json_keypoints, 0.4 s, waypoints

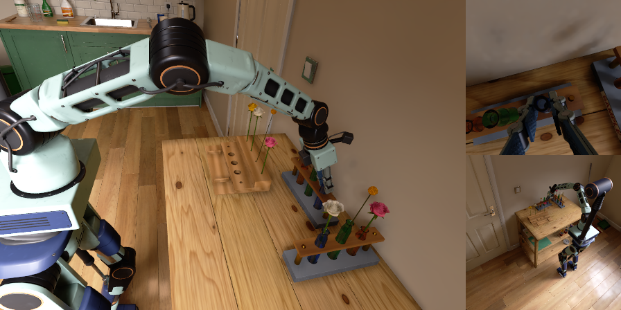R 776 -24 974, 46 0 -89, 4 -100 2, 21. Base. Camera 319 -539 1491, 22 78 -58, 97 -21 9
{"arm": {"points": [720.9, -24.4, 1080.6, 775.0, -3.4, 973.7, 776.6, -44.6, 974.3]}, "base": [0.0, 0.0, 0.000]}

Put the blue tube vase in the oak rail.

{"arm": {"points": [720.8, -24.7, 1079.5, 774.7, -6.1, 972.3, 776.0, -42.3, 972.8]}, "base": [0.0, -0.2, 0.000]}
